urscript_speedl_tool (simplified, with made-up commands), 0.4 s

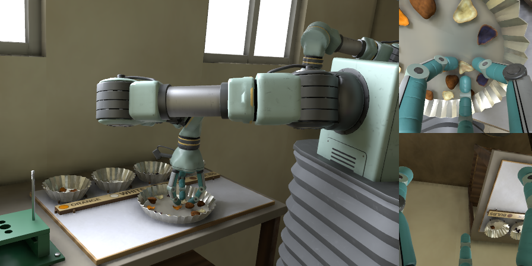R 346 209 1183, 0 100 0, -95 0 -32, 142, tips 0 -82 147, 71 41 147, -71 41 147. L -4 439 1002, 0 100 0, -23 0 97, 24, tips 0 19 147, 17 -10 147, -18 -10 146. Base. Camera 468, 2 24 97, 100 -9 0

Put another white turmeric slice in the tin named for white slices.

right: speedl(in_tool([0.000, 0.000, 0.000, 0.00, 0.00, 0.00]), a=5)
right: rq_move(0)
right: set_thumb([0.000, 0.000, 0.000])
right: set_index([0.000, 0.000, 0.000])
right: set_middle([0.000, 0.000, 0.000])
left: speedl(in_tool([0.000, 0.000, 0.000, 0.00, 0.00, 0.00]), a=5)
left: rq_move(229)
left: set_thumb([0.000, -0.013, -0.001])
left: set_index([-0.011, 0.005, -0.001])
left: set_middle([0.011, 0.006, 0.000])
set_base([0.000, 0.000, 0.000])
